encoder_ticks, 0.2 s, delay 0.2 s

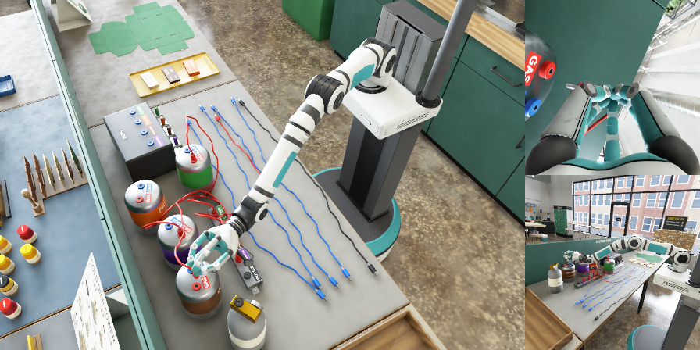R joints -24 73 52 0 -36 29, 934 384 270, 92 40 0, 19 -43 88, 6, tips 0 -10 145, 5 -2 142, 9 7 145, -7 9 146, -11 -1 145. Torso joints 747. Base. Camera 1008 910 1285, -30 -56 -78, -88 47 0
1779,2883,2644,2045,1642,2373,6,0,-10,145,5,-2,142,9,7,145,-7,9,146,-11,-1,145,747,0,0,2048

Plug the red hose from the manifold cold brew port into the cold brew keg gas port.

1781,2880,2649,2043,1639,2374,10,0,9,133,-13,4,127,-9,-12,125,9,-13,125,13,4,126,747,0,0,2048
